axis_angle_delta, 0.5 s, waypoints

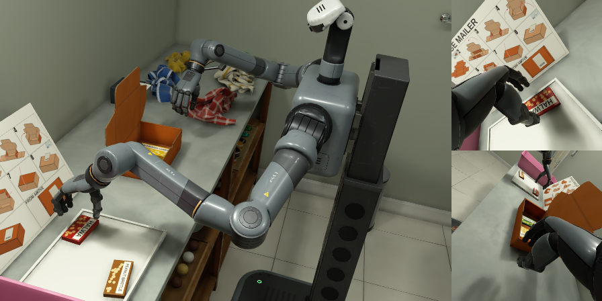R 519 -151 936, -1 -1 -100, 20 98 -1, 34, tips 17 22 123, 26 72 125, 6 72 124, -15 72 121. L 588 458 889, 1 0 -100, -100 0 -1, 68, tips 16 -5 124, 27 -88 125, 6 -89 125, -16 -89 121. Base. Camera 6 1368 1723, 20 -84 -51, -95 -29 11

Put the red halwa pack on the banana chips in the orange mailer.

right position: 0.0 0.0 0.0; thumb: 0.0 0.0 0.1; index: 0.0 0.0 0.0; middle: 0.0 0.0 0.0; ring: 0.0 0.0 0.0
left position: -0.4 -0.2 -5.1; rotation: 0.00 0.01 1.00 1.5; gripper: 6.8; thumb: 0.0 0.0 0.0; index: 0.0 -0.1 0.0; middle: 0.0 0.0 -0.1; ring: 0.0 0.0 0.0
base: 0.0 0.0 0.0
